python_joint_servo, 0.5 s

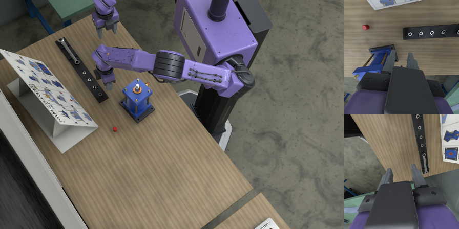R joints 105 66 83 127 -44 -112 4, 401 -220 263, 0 0 -100, 100 6 0, 52. L joints 123 -12 41 84 -21 -59 74, 464 -56 148, -1 1 -100, -2 -100 -1, 34. Torso joints 825. Base. Camera 667 755 1688, -24 -34 -91, -91 40 9
right.servo_j([1.835, 1.144, 1.452, 2.210, -0.770, -1.958, 0.070])
right.gripper.move(0.052)
left.servo_j([2.154, -0.210, 0.714, 1.472, -0.369, -1.026, 1.292])
left.gripper.move(0.034)
torso.move(0.825)
base.move(0.000, 0.000, 0.000)

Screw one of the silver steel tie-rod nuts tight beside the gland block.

right.servo_j([1.832, 1.148, 1.452, 2.212, -0.774, -1.954, 0.067])
left.servo_j([1.778, -0.287, 0.698, 1.133, -0.567, -1.042, 1.557])
left.gripper.move(0.037)
torso.move(0.826)
